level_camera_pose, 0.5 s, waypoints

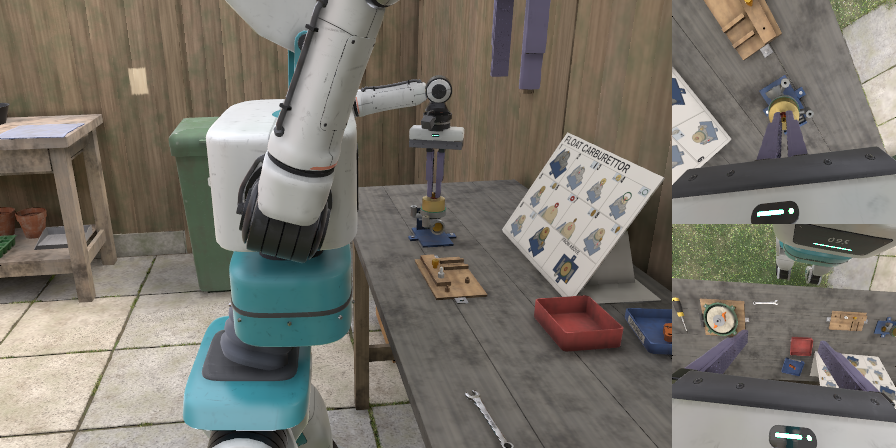R 241 95 829, 0 100 0, -1 0 100, 128. L 242 459 1448, -1 100 1, -96 -1 29, 9. Base. Camera 1437, -1 35 94, 100 2 0
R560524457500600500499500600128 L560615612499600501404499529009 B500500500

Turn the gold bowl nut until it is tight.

L561615612500600500455500589000
